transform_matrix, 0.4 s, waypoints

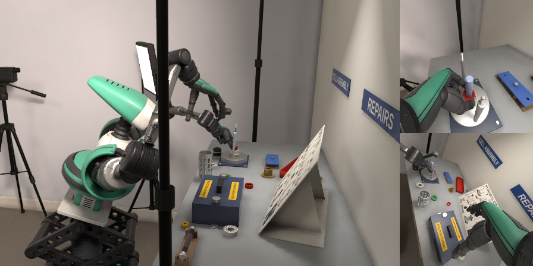R 435 -245 333, 0 -1 -100, 91 42 0, 96, tips 15 -12 123, 21 106 124, 4 106 125, -13 107 122, -28 104 102. L 632 219 72, 54 -15 -83, -26 -97 0, 16, tips 16 -24 125, 15 -67 126, 7 -44 68, -10 -41 61, -21 -40 55. Base. Camera 297 -1473 629, 10 96 -28, 100 -10 1
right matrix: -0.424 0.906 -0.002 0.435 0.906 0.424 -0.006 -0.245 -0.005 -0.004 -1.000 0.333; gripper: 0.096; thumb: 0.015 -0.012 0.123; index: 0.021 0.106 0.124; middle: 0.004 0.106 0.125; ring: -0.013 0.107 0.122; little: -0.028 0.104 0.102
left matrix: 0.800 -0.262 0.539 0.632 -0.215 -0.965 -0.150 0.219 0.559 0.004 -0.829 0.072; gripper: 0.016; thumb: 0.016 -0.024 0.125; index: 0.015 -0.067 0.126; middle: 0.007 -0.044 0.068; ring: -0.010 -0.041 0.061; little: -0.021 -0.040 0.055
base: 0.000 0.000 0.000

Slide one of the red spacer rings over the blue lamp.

right matrix: -0.416 0.909 -0.002 0.435 0.909 0.416 -0.006 -0.245 -0.004 -0.005 -1.000 0.332
left matrix: 0.801 -0.261 0.538 0.632 -0.214 -0.965 -0.150 0.219 0.558 0.005 -0.829 0.071; gripper: 0.019; thumb: 0.016 -0.022 0.125; index: 0.015 -0.069 0.126; middle: 0.007 -0.044 0.067
base: 0.001 0.000 0.000
